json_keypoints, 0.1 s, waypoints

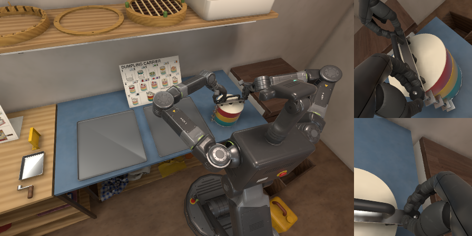R 429 -203 195, 0 0 -100, 90 -43 0, 8, tips 17 34 124, 22 51 123, 7 62 126, -10 43 56, -22 42 51. L 433 -13 194, 0 -1 -100, 0 100 -1, 17, tips 15 -32 124, 24 -65 126, 6 -64 126, -10 -43 56, -22 -42 51. Base. Camera -224 500 985, 58 -22 -78, -30 -95 5
{"right": {"points": [429.0, -203.6, 314.7, 416.6, -197.1, 194.7, 442.2, -209.1, 194.7], "thumb": [17.2, 33.6, 123.8], "index": [22.2, 51.2, 122.6], "middle": [7.3, 62.5, 125.9], "ring": [-10.1, 43.4, 55.8], "little": [-21.8, 41.8, 51.1]}, "left": {"points": [433.0, -12.2, 313.7, 432.8, 5.2, 193.5, 432.8, -31.7, 193.8], "thumb": [14.7, -32.5, 123.6], "index": [24.2, -64.7, 125.9], "middle": [6.1, -64.1, 125.8], "ring": [-10.4, -42.6, 55.9], "little": [-21.9, -41.6, 51.2]}, "base": [0.0, 0.0, 0.000]}

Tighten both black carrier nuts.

{"right": {"points": [430.0, -203.6, 314.7, 419.8, -199.4, 194.7, 438.6, -208.1, 194.6], "thumb": [16.2, 41.7, 121.9], "index": [22.3, 52.1, 122.8], "middle": [6.3, 53.4, 121.9], "ring": [-10.3, 42.8, 55.9], "little": [-21.2, 41.1, 51.3]}, "left": {"points": [432.8, -13.6, 313.7, 432.5, -2.9, 193.7, 432.8, -24.9, 193.8], "thumb": [18.7, -54.0, 115.5], "index": [21.3, -48.5, 120.3], "middle": [6.2, -50.7, 120.5], "ring": [-9.8, -42.3, 56.1], "little": [-20.8, -40.2, 52.6]}, "base": [0.0, -0.6, 0.000]}
